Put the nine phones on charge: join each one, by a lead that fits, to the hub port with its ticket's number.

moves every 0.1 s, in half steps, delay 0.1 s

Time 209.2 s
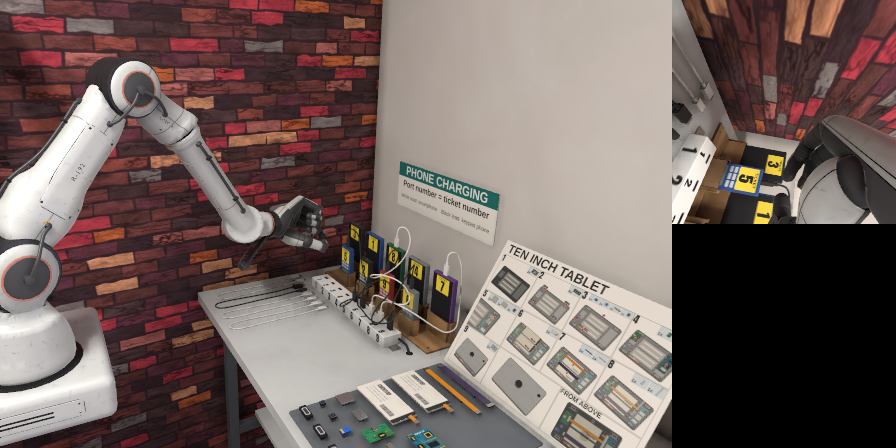C518 R496623589587545520489478597007t524546655i525588657m509562605r486558593l470555585e406518493

R466504455529540535500
R466506455529540533500
R464506455530542531500
R464506455530542531500
R464508455531542529500
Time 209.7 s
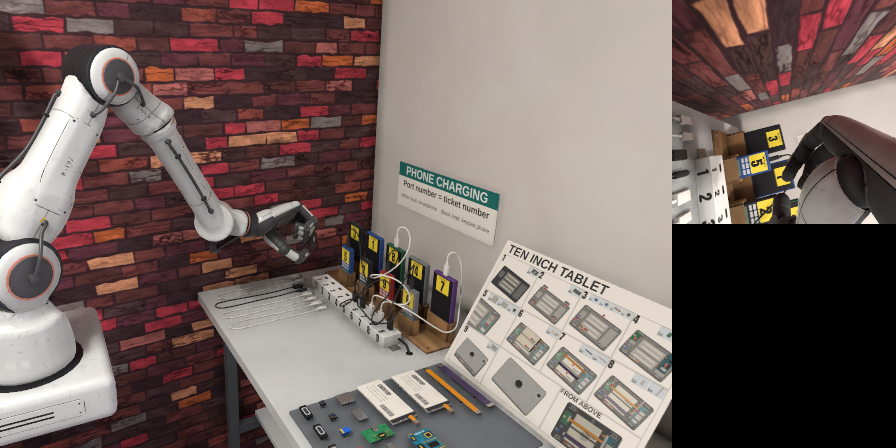C518 R486625577574567507533455583007t524546655i525588657m509562605r486558593l470555585e398513490

R466506455531544527500
R466510455531544527500
R469510460530544525500
R477516467530546525500
R489518475529546522500
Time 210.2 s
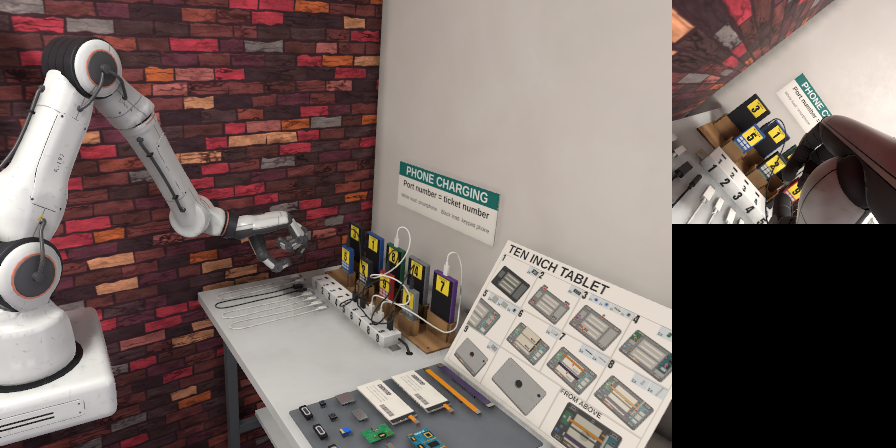C518 R477629567557582504572448547007t524546655i525588657m509562605r486558593l470555585e391510489

R497524484529548520500
R505526491529548520500t500503500i500497500
R509528497530548518500t501503499i501497499m500500499
R513530500530550516500t502512495i502488495m500500496r500500497l500501497
R512530502530550516500t500500499i500498499m499500500r500499500l501500500
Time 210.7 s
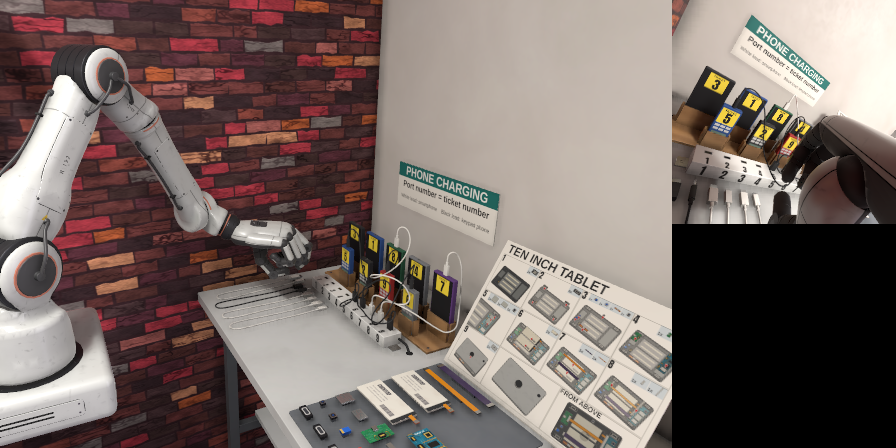C518 R477637564542590509591459491000t525551653i526583655m509562604r486558593l470556584e392514496

R514530502529548516500t501508497i501492497m500500499r500500498l500500498
R515528501529548514500t499495503i499504503m500500503r500500502l500500502
R513528500530550512500l500500501
R513526500529550514500
R512526502529548514500
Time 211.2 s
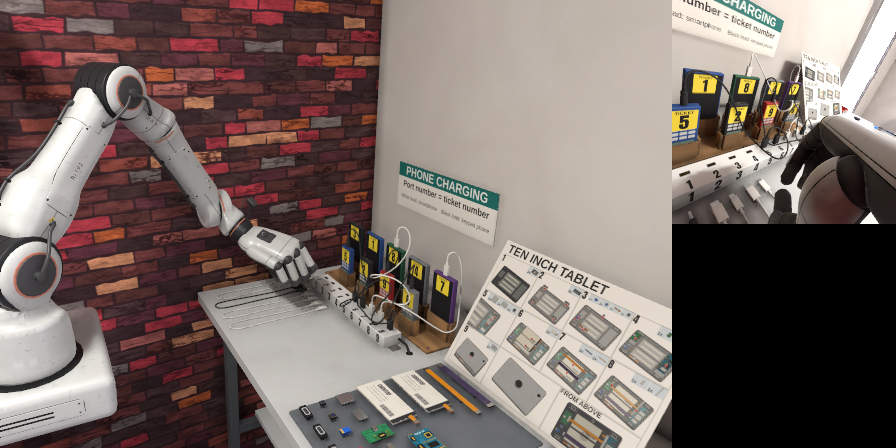C518 R480645566536592517581478446000t524551654i526583656m509562606r486557593l470556585e396520503

R512526502529548514500
R512528502527548513500
R510536501522540511500
R506544500516528508500
R503530499509516505500
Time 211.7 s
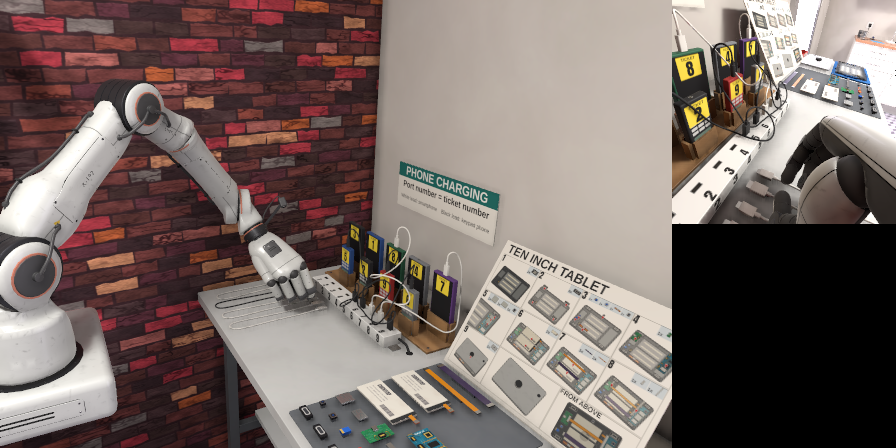C518 R483655567535590525551505414002t524550655i525583657m509562606r486557593l470555585e403530509

hold
R499496497
hold
R503500499
R512512502
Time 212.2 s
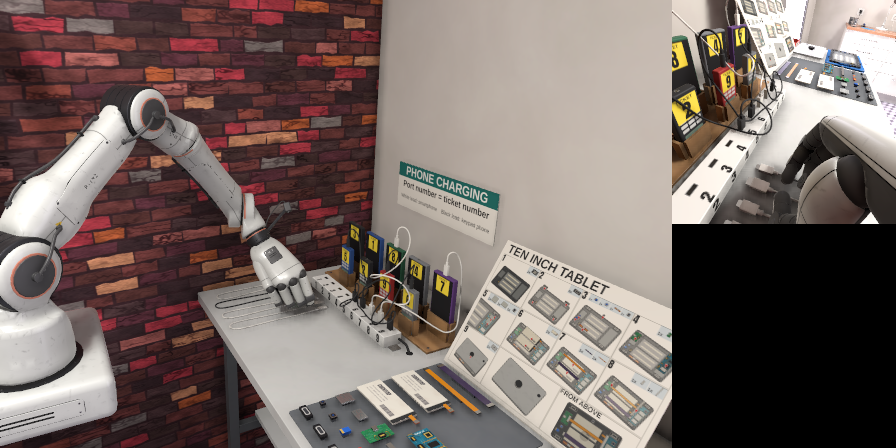C518 R483657567534590526549506413002t524550655i525583657m509562606r486557593l470555585e404531510

R518524502
R515526501
R504516499
R499508497
hold
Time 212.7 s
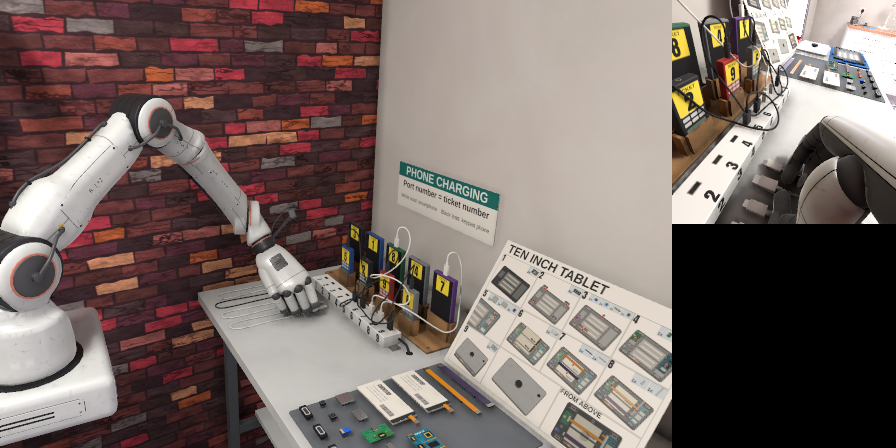C518 R486662568534590525549506413002t524550655i526583656m509562606r486557594l470555585e406535512

hold
Rt500504500i500498501
Rt500506500i500496501
hold
Rt500504500i500495500
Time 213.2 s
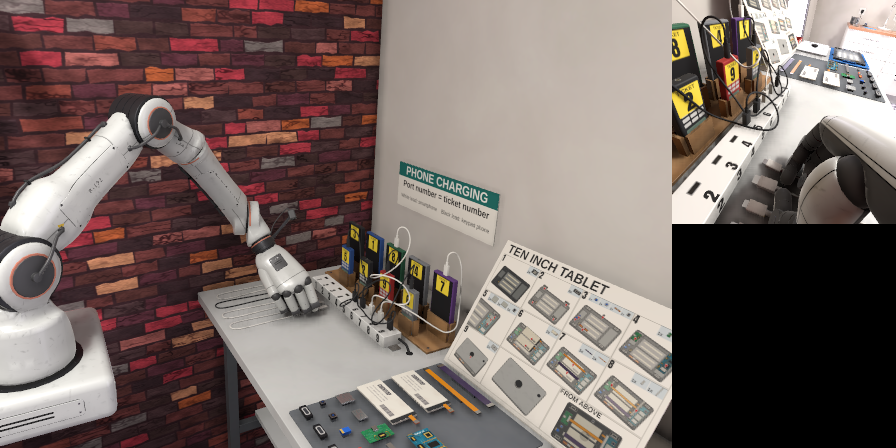C518 R486662568534590525549506413000t524554655i526581657m509562606r486557594l470555585e406535512

Rt500503500i501495500
Rt500503500i501495500
Rt500504500i501495500
Rt500502499i500497499m500500499
Rt501505497i501495497m500500497r500500497l501500497
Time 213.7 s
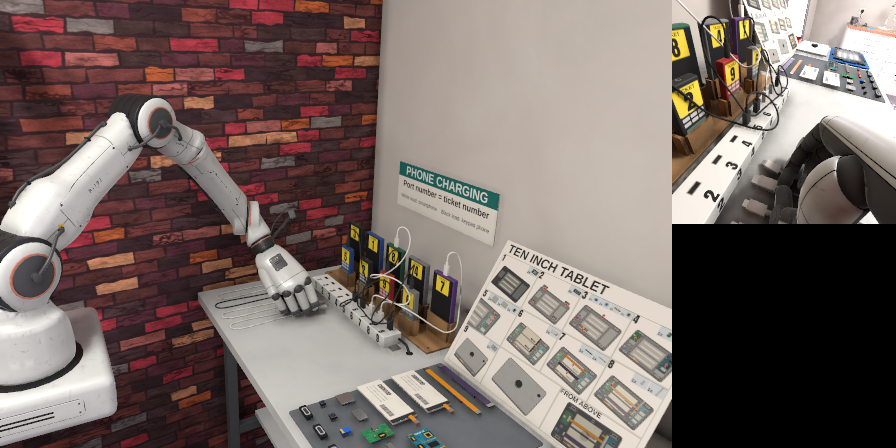C518 R486662568534590525549506413000t524557655i527577658m509561606r486557594l470555585e406535512

Rt501506497i501494497m500500495r500500496l501500496
R499498497i501493497m500500495r500500496
R499490497t501507497m500500495r500500496l500501497
R499480497
R499464497t501509495i501492495m500500496r500501496l501501497
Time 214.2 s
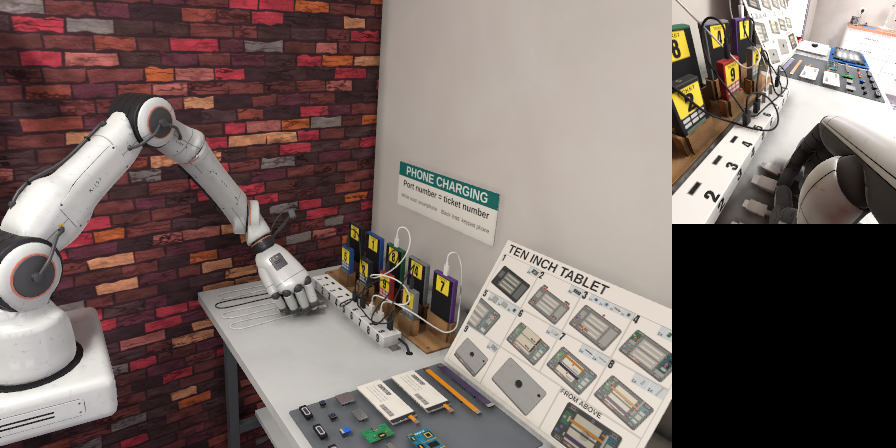C518 R486660568534590526549506413000t524557655i526576657m509562598r486557588l470556579e406534512

R499458497t501507497i501494497m500500496r500501496l501501497
R501470498m500500496r500501496l501501497
Rm500500496r500501496l500501497
Rm500501496l500501497
R499498497t501507496r499501497
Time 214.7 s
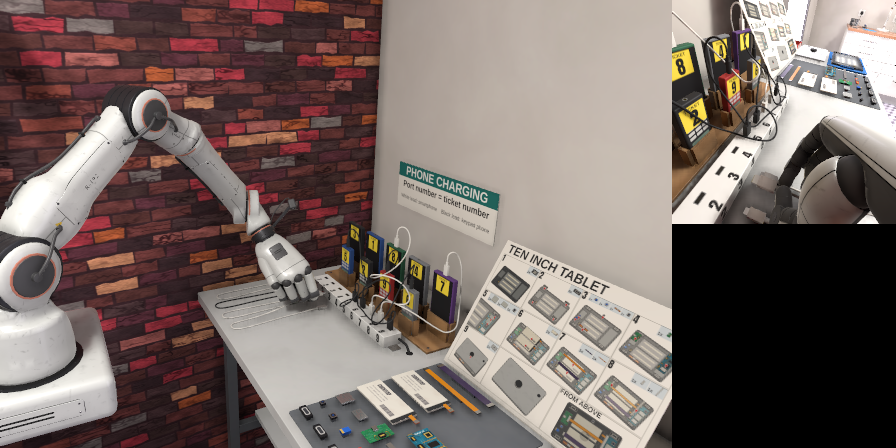C518 R486655568534591525549506413000t524557656i526576657m509562592r486559582l470558574e405531510

R494490494501498498500m500502498r499502498l500501498
R470456482499494497500
R445418469499488497500
R433398461499484496500i501493496m500500499r500501499
R435398460499486496500t501509495i501492495
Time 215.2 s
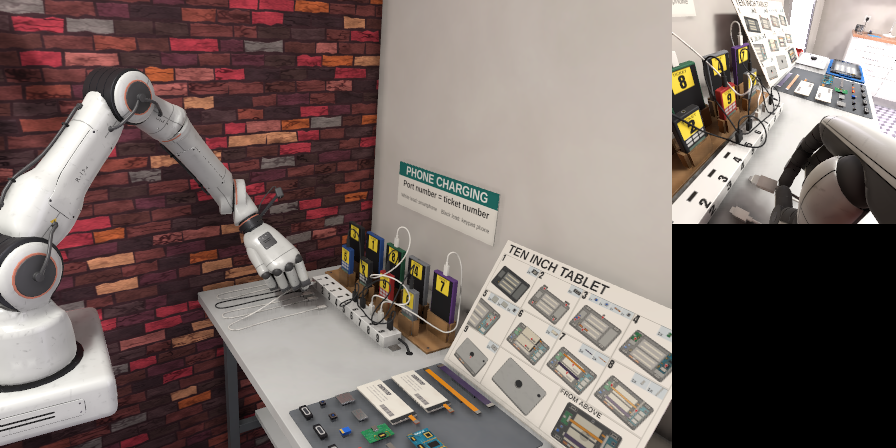C518 R478643564534590528554505416000t524557656i526576657m509564590r486560580l469559573e399522504

R445394463502486494500t501510495i502491495
R452388467507486492500t502511494i502490494
R463382471509486490500t502512493i502489493
R472380476510488489500t502513493i503488493
R482378479513488487500
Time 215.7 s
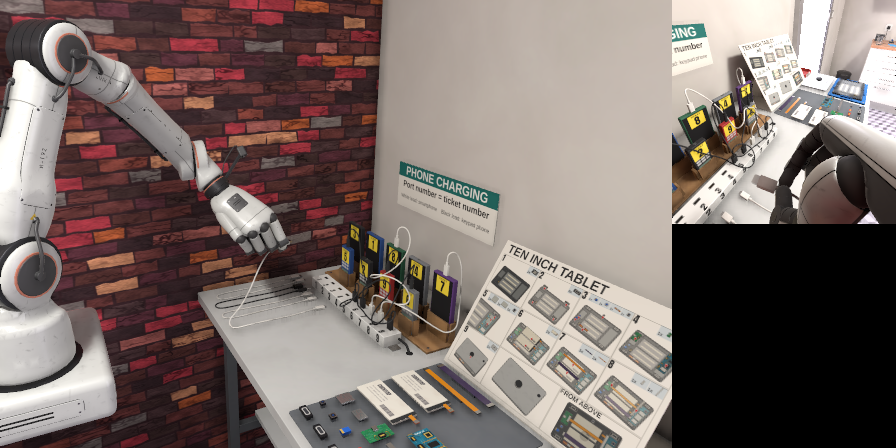C518 R465610556538584539566505425000t524557655i527576657m510564589r486561580l469559572e381502473

R485376482512486483500
R492376480509482478500i500488493
R497378482503478472500
R503380484497472465500
R509382486490470459500
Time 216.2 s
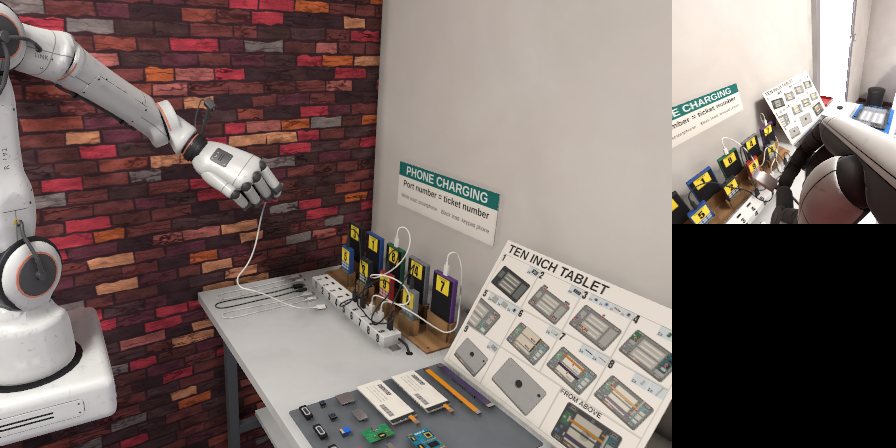C518 R463580552545573551578495438000t523557656i526575657m510564589r486561580l469559572e372498452

R513390487483470455500
R514404490477472455500
R514416490473474453500
R514428488473478453500
R514440488469480454500
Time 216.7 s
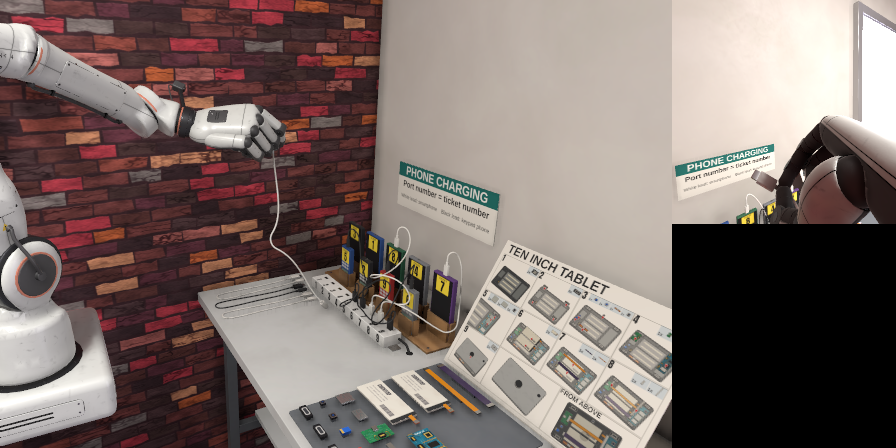C518 R467553549559563551581452466000t523557656i526575657m510564589r486561580l469559572e365499435

R514450490466482455500
R512458489466484457500
R510466489463486458500
R510470489463486458500
R510476489461488458500
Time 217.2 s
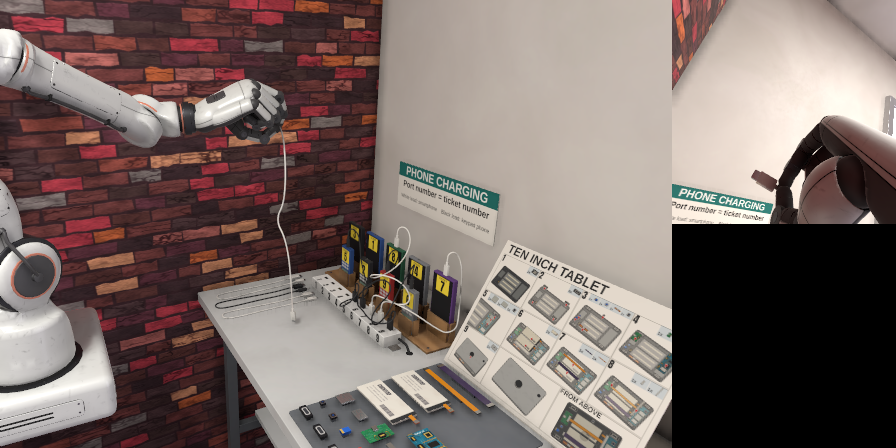C518 R471539546576550540554416503000t523557656i526575657m510564589r486561580l469559572e360501429

R510480489461490460500
R509482490461492460500
R510484489458492461500
R510488489458492461500
R508488488458494461500
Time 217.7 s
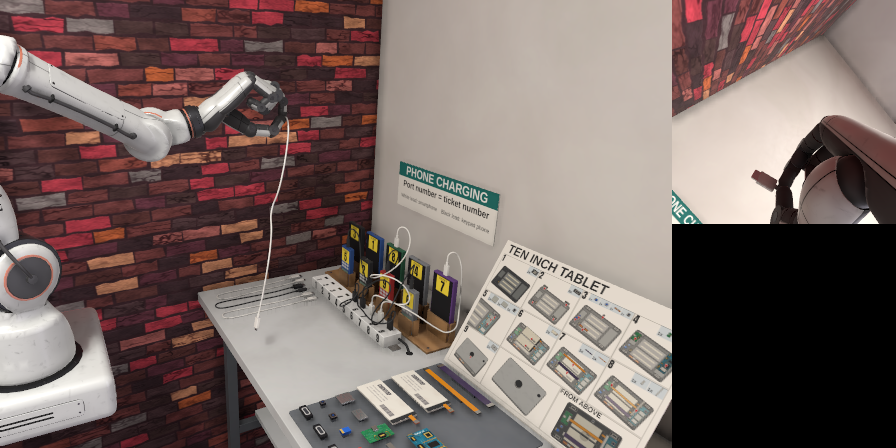C518 R474534543589535531522410538000t523557656i526575657m510564589r486561580l469559572e356501429

R508490488460494462500
R510486489458494461500
R510488489457496463500
R509494490457496463500
R509500490457496465500
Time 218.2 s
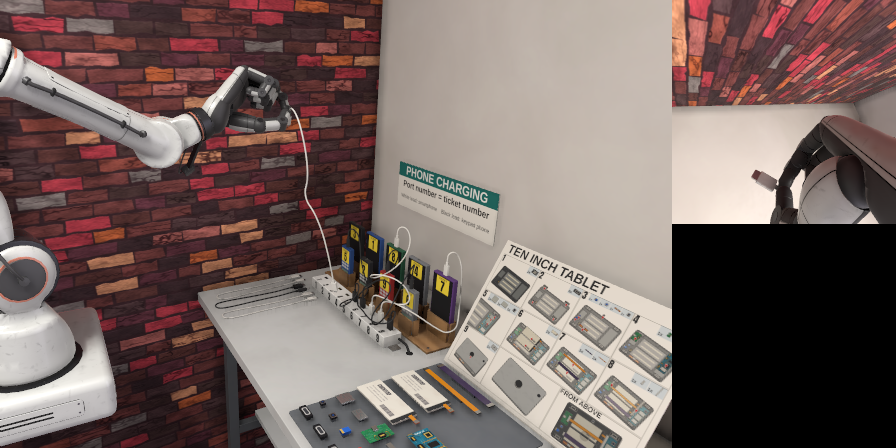C518 R477530540596511524490431572000t523557656i526575657m510564589r486561580l469559572e352501431

R513512492454496466500
R515528494453496470500
R518562502454494479500
R525590508456494488500
R540604513461496496500
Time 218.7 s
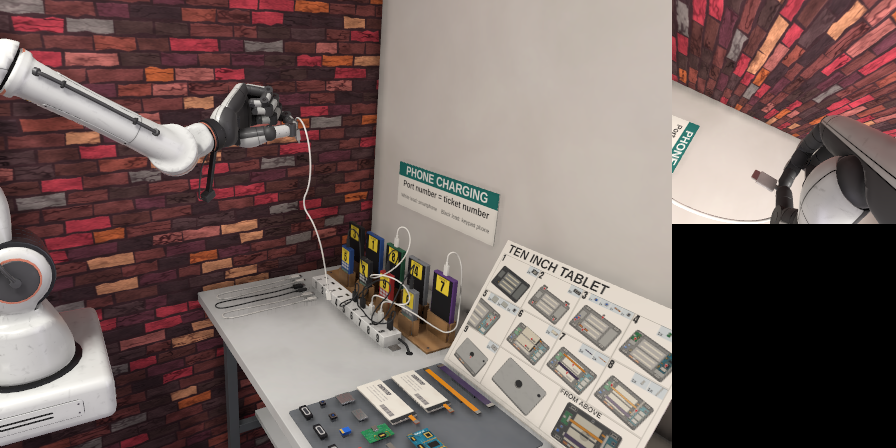C518 R481542540596496528472477593000t523557656i526575657m510564589r486561580l469559572e354500438

R553602517470496503500
R568596524477498507500
R578586526482500509500
R575586529484498510500
R566594530486498512500
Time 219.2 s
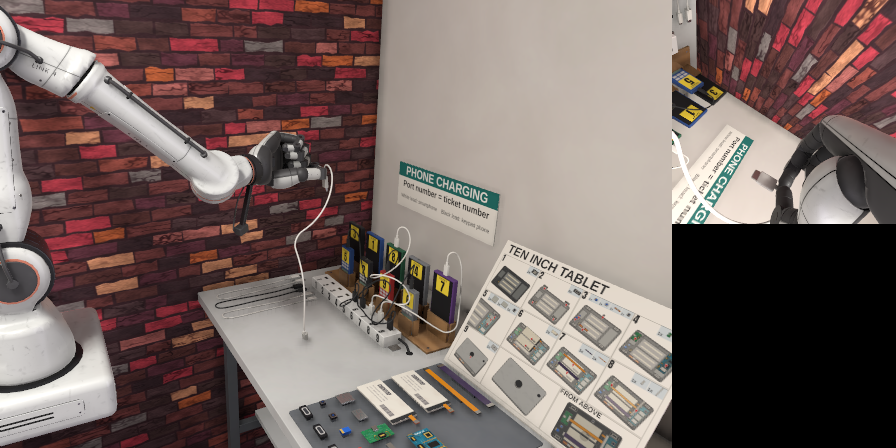C518 R498566546596505529471496596000t523557656i526575657m510564589r486561580l469559572e373498451

R548602533487498513500
R531608533489496513500
R515612532491494516500
R505614531492496516500
R497612535492496516500
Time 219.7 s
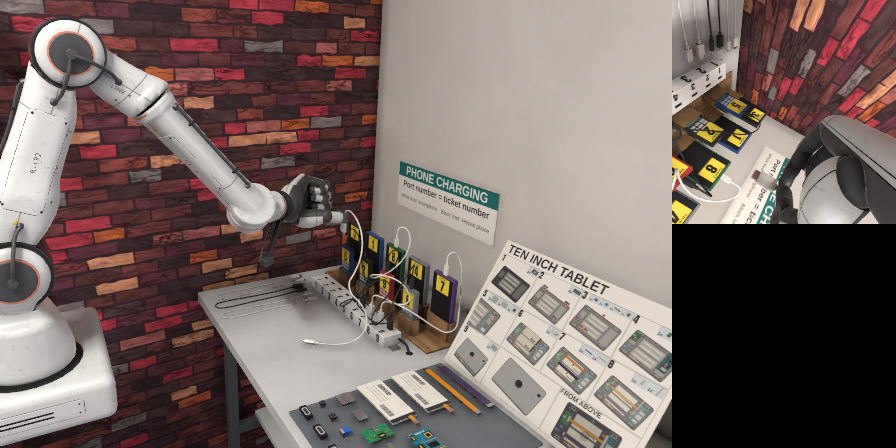C518 R508596555593520531468503595000t523557656i526575657m510564589r486561580l469559572e397503465

R495614541491494514500
R492610544491492514500
R489604545494492513500
R501592542495494509500
R518578535498496506500
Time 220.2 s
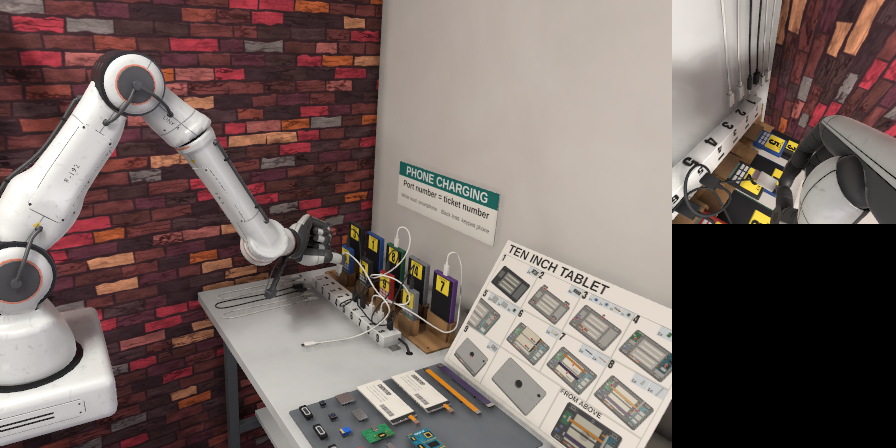C518 R507627567588533534462507592000t523557656i526575657m510564589r486561580l469559572e413515479

R529558528
R531540521
R520518511
hold
R498494499
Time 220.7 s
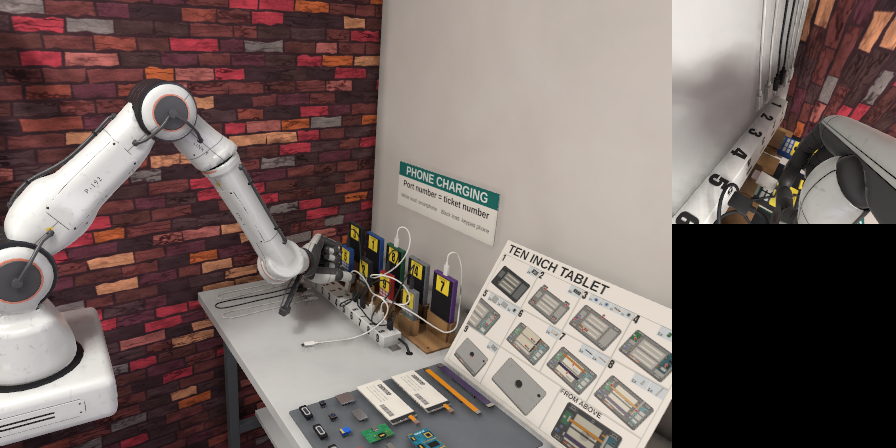C518 R513640573587535534461506592000t523557656i526575657m510564589r486561580l469559572e424526487

Rt502510495i501492496
Rt502507496i501495497r499501499
hold
hold
hold
